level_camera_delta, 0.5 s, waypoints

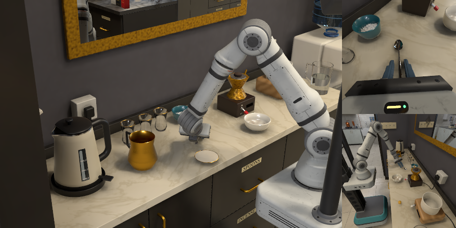R 110 897 1613, 18 67 72, 97 0 -24, 26. Camera 912, 0 45 90, 100 0 0

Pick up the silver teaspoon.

R500502500499500500474
